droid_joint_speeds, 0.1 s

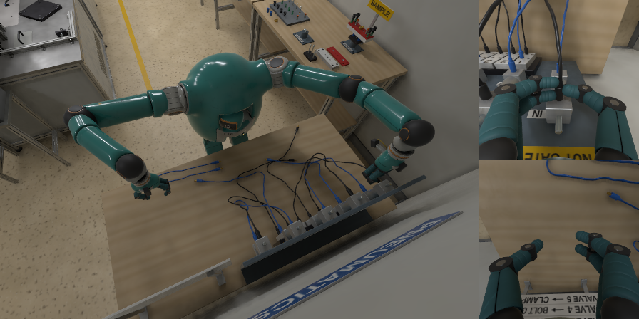R joints -16 104 46 116 108 -94 -58, 344 -421 177, 1 0 -100, 0 100 0, 50, tips 0 -34 146, 12 33 147, -12 33 147. L joints 114 58 -65 50 90 -104 -73, 632 316 281, 13 0 -99, 2 100 0, 5, tips 0 13 130, 12 -8 130, -12 -11 131. Torso joints 446. Base. Camera 713 -250 974, -42 20 -88, 40 92 2

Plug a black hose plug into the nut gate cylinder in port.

[0.00, -0.01, 0.00, 0.00, 0.00, -0.01, 0.00, 0.60, 0.000, 0.000, 0.000, 0.000, 0.000, 0.000, 0.000, 0.000, 0.000, 0.05, -0.13, -0.03, -0.27, -0.04, -0.02, -0.15, 1.00, 0.000, 0.000, 0.000, 0.000, 0.000, 0.000, 0.000, 0.000, 0.000, 0.000, 0.000, 0.000, 0.00]
